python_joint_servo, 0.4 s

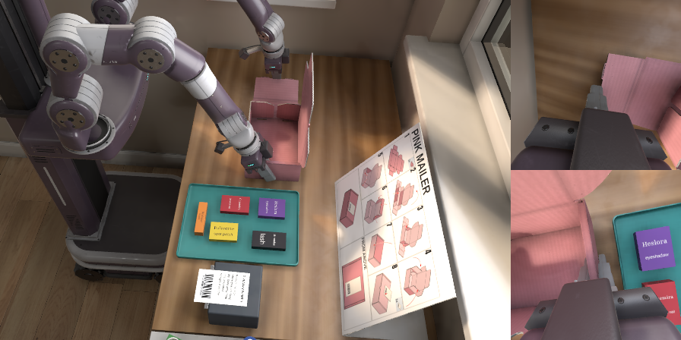R joints -5 11 67 75 77 -3 -71, 512 -159 763, 47 -2 -88, -2 -100 1, 13. L joints -4 36 22 87 -30 30 28, 522 214 793, 15 24 -96, -2 -97 -24, 0. Torso joints 608. Base. Camera 472 -904 1766, 0 60 -80, 100 5 4
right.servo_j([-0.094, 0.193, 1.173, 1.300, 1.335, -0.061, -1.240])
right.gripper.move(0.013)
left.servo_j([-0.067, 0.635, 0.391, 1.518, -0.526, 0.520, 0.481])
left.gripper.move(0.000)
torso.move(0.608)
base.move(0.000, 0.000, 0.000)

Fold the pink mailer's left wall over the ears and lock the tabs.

right.servo_j([-0.102, 0.189, 1.207, 1.267, 1.333, -0.066, -1.232])
right.gripper.move(0.005)
left.servo_j([-0.033, 0.593, 0.318, 1.573, 0.023, 0.513, -0.002])
